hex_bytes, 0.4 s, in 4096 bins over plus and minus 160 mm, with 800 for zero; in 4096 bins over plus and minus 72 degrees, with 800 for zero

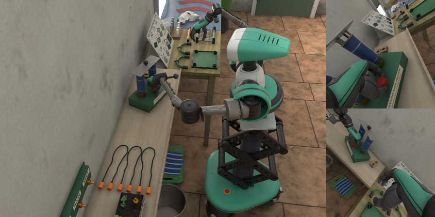R 210 1044 1857, 0 100 1, -100 0 -6, 42, tips 15 18 125, 24 75 125, 7 76 126, -10 40 66, -21 39 60. L -70 1237 1574, -9 99 9, 29 11 -95, 25, tips 15 -26 124, 23 -65 125, 6 -66 125, -10 -40 60, -21 -40 54. Base. Camera 1316, -1 66 75, 100 2 0

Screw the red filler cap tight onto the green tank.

8008008008008008008EC8008008008008008008008008008008008008008008007F17FD7FF82B86AB61E5C7FF7F17FC8008008008008008008027F07DA7F97F97E7800800800
